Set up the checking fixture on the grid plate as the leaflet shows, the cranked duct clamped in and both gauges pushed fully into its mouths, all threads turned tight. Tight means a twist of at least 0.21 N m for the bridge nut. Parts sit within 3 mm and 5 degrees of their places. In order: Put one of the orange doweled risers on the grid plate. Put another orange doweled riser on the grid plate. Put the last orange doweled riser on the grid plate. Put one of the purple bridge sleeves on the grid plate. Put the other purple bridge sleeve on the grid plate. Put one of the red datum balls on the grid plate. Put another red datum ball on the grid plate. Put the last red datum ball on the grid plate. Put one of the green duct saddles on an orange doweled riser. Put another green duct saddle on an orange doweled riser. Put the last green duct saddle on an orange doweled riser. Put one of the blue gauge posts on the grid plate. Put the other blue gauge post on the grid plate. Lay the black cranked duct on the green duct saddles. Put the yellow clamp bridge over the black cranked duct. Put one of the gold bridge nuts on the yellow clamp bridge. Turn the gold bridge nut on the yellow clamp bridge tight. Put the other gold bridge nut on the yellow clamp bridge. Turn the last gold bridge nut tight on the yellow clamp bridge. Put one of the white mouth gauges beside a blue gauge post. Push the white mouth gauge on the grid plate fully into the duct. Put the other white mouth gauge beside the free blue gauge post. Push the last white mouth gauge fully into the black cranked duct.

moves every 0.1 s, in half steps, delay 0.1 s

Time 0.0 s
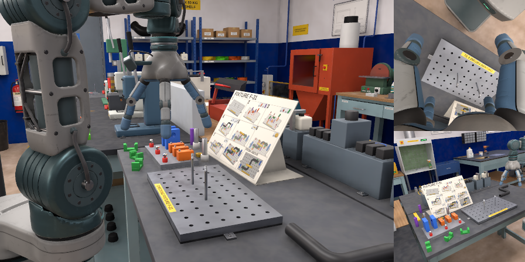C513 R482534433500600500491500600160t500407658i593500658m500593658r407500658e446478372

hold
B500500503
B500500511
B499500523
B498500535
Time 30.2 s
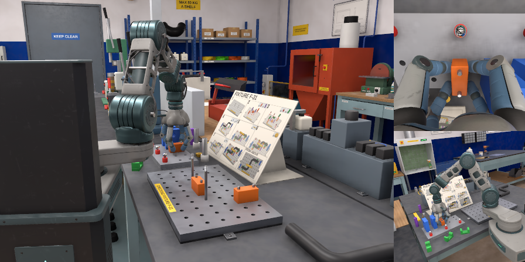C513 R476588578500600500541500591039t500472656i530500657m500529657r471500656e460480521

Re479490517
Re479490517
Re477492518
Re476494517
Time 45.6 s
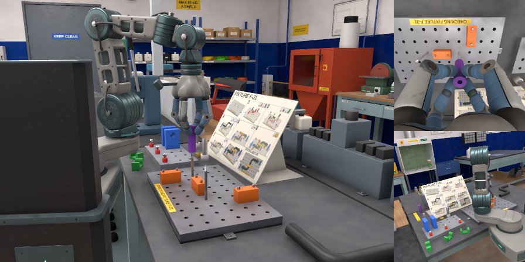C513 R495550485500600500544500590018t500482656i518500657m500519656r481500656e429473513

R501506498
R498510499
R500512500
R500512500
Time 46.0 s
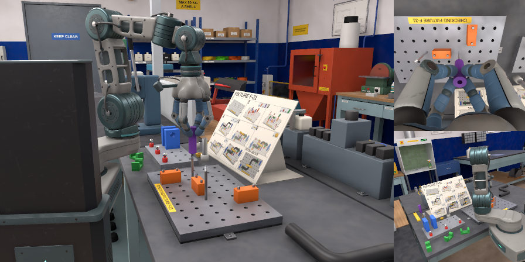C513 R495551485501600502544498590018t500482656i518500657m500519656r481500656e429473513

R500510500
R500510500
R500510500t500510495i479501488r520501489
R500508500
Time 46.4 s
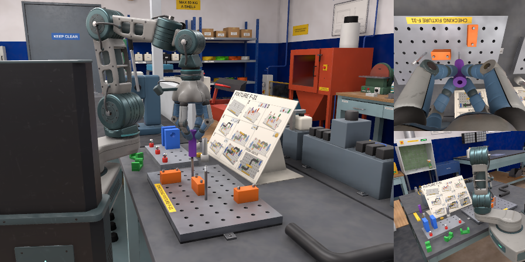C513 R495553485501600502544498590018t500482656i518500657m500519656r481500656e430473512

R500504500
hold
hold
R500520500
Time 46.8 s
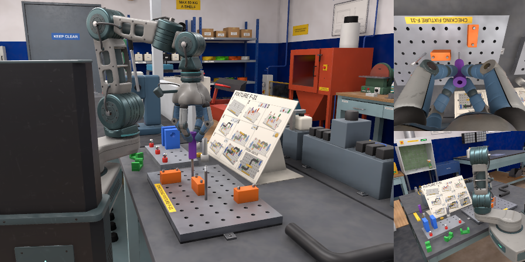C513 R495554485501600502544498590018t500482656i518500657m500519656r481500656e430473512

R500540500
R500554500
R500558500
R500560500
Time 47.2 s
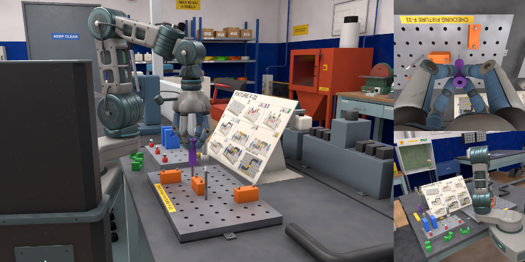C513 R495562485501600502544498590018t500482656i518500656m500519656r481500656e432473511

R500556500
R500546500
R500534500
R500520500
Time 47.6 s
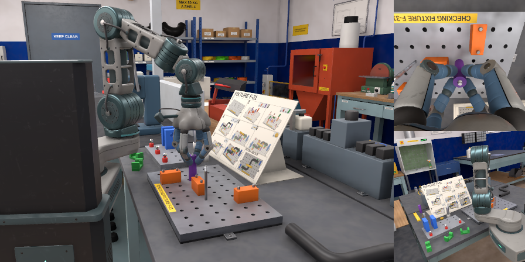C513 R495573485501600502544498590018t500482656i518500657m500519656r481500656e437473509

hold
hold
Rt500508496i484501491m500484491r515501492
Rt500503499i495500498m500494498r505500498
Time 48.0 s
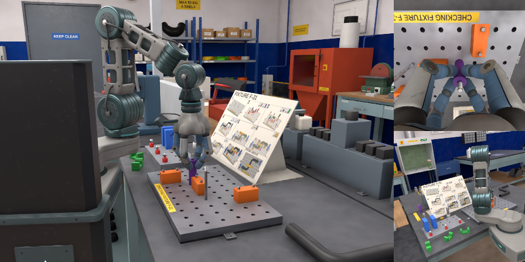C513 R495576485501600502544498590018t500482656i518500657m500519656r481500656e438473509

Rt500499500i501500500m500501500r499500500
Rt500497500i503500500m500503500r497500500
Rt500495500i505500500m500505500r495500500
Rt500487500i512500500m500512500r488500500
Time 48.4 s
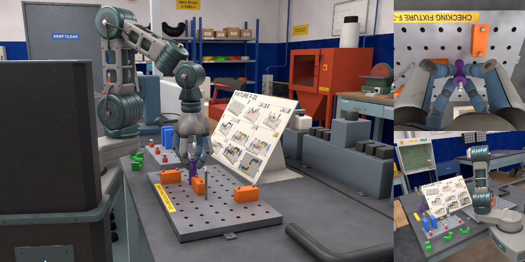C513 R495576485501600502544498590023t500480656i521500657m500522657r479500657e438473509

Rt500489501
Rm500507501r492500501
hold
hold
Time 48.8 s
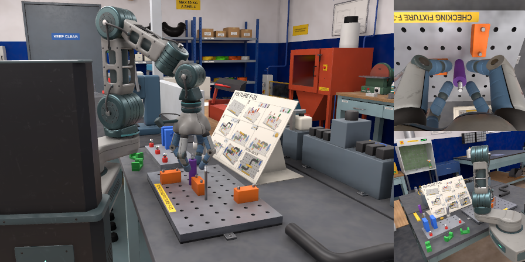C513 R495576485501600502544498590044t500468657i532500657m500532657r468500657e438473509

R500496500
R500476500
R500454500
R499440502
R497438505
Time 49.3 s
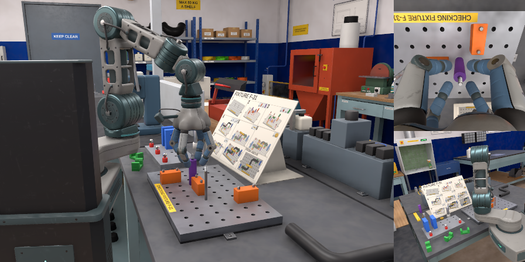C513 R495571485501600502544498590044t500468657i532500657m500532658r468500658e436473510

R484448523
R471460545
R458470568499500502500
R448478581
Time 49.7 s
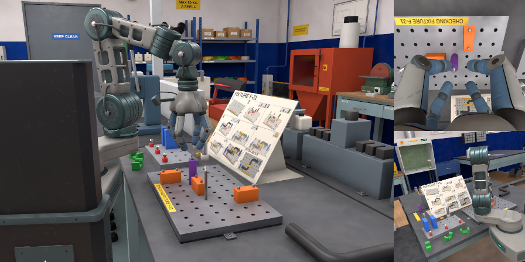C513 R492560490502600501544498590044t500468657i532500657m500532658r468500658e427473514

R449486577499500502500
R455494564
R471504545500500503500
R482512529
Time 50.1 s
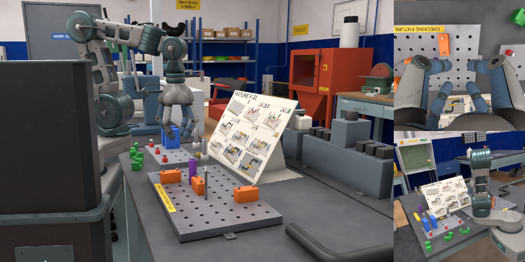C513 R482556505501600500544499590044t500468657i532500657m500532658r468500658e412475517

R492510514
R498504503500498500500
hold
R501500498500500500500
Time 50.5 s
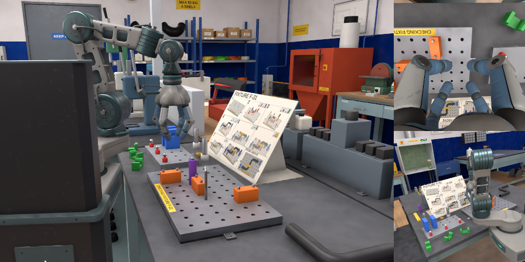C513 R479558509500600500544500590044t500468657i532500657m500532658r468500658e410475516

hold
R500500500 B496500498
B485500495
B470500490
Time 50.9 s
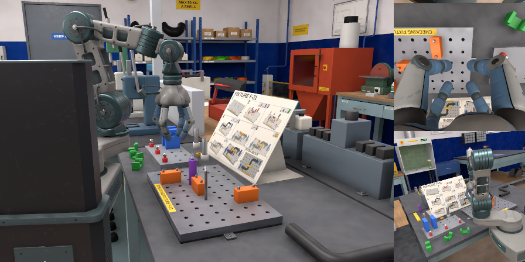C513 R480558508500600500544500590044t500468657i532500657m500532658r468500658e410475516

B456501485
B448501481
B446501482
B449501484
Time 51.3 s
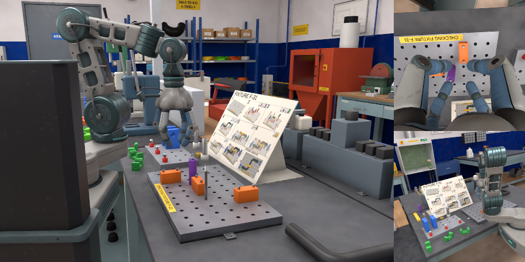C513 R483558484500600500548500587044t500468657i532500657m500532658r468500658e413475498

B458501486
B471500491
B486500497
B497500507
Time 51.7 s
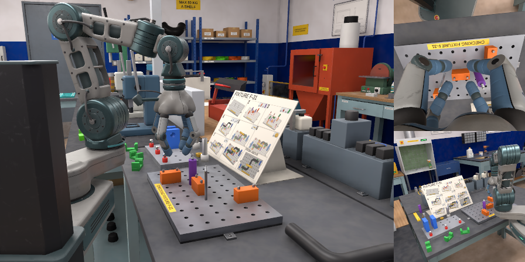C513 R484558465500600500552500586044t500468657i532500657m500532658r468500658e415475480

B503500522
R499500502 B505500541
B506500555
B506500562
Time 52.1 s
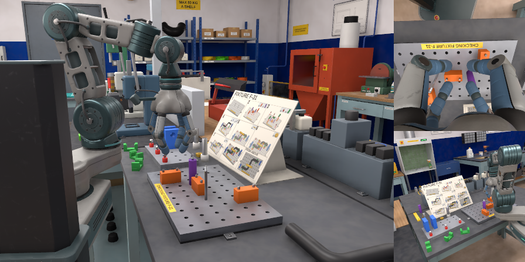C513 R480558473500600500544500590044t500468657i532500657m500532658r468500658e412475480

B506500562
R500500500 B506500555
B505500543
B503500526
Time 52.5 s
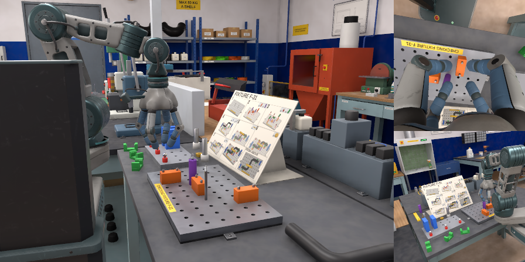C513 R470558486500600500528500596044t500468657i532500657m500532658r468500658e401475481

B502500509
R501500499 B507500498
B516500493
R500500503 B527500491
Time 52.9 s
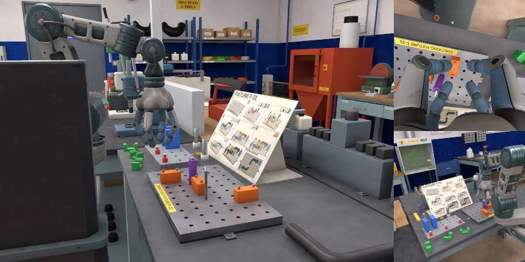C513 R468558490500600500525500597044t500468657i532500657m500532658r468500658e398475482

B537500489
B546500487
B553499485
B558499483
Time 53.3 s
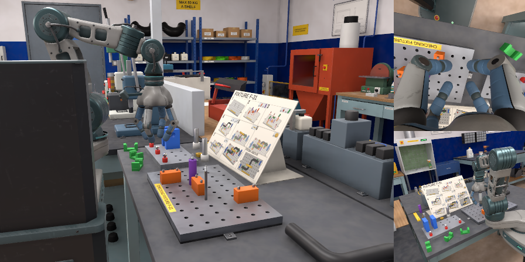C513 R466558505500600500528500596044t500468657i532500657m500532658r468500658e396475498

B562499483
B565499483
B567499481
B566499482
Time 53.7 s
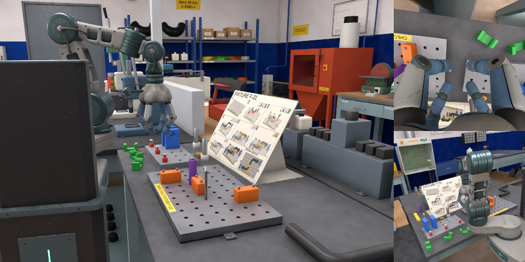C513 R463558529500600500534500594044t500468657i532500657m500532658r468500658e393475525

B563499483
B558499484
B553499485
B546499487
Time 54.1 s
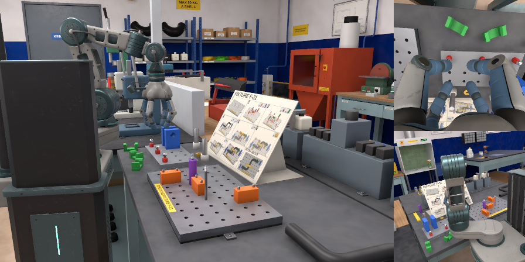C513 R462558553500600500539500592044t500468657i532500657m500532658r468500658e392475553

B537500490
B528500493
B518500495
hold
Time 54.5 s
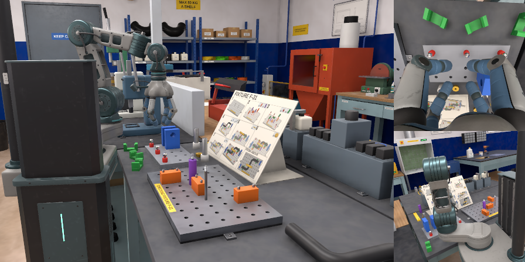C513 R461558566500600500541500591044t500468657i532500657m500532658r468500658e392475570

hold
hold
hold
hold
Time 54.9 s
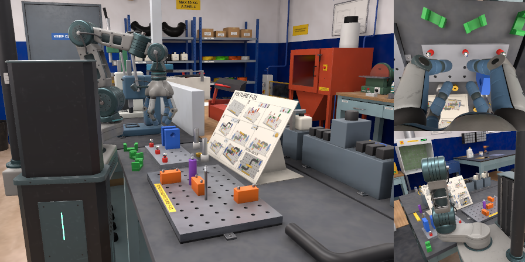C513 R462558567500600500541500591044t500468657i532500657m500532658r468500658e392475572

hold
R507478508t500504500i496500500m500496500r504500500
R518458519500502497500t500502499i497500499m500495498r505500498
R538458536500504497500t500507498i489500497m500488496r512500496
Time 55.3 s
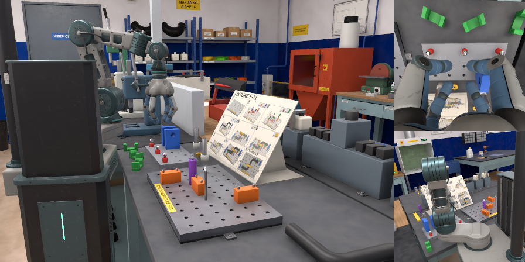C513 R463555568500600500541500591041t500470657i531500657m500531658r469500658e392475572

R557470555500506497500t500502500i498500500m500497499r503500499
R578486573499506494500t500506498i491500497m500491497r509500497
R590500587500508493500t500500501i500500501m500501501r500500501
R595508593502510491500t500505498i491500497m500492497r508500497
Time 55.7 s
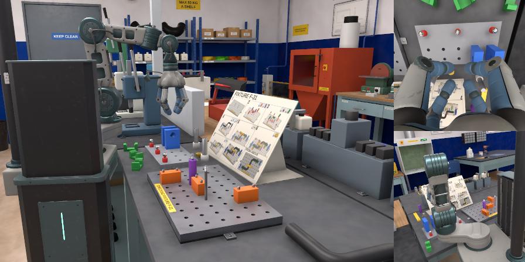C513 R476550580503600499545500589028t500475656i524500655m500523655r477500655e401473570

R598510593501510488500t500497502i505500503m500506503r494500503
R598510593502510487500i505500502
R597510594502512487500
R598512593502512487500
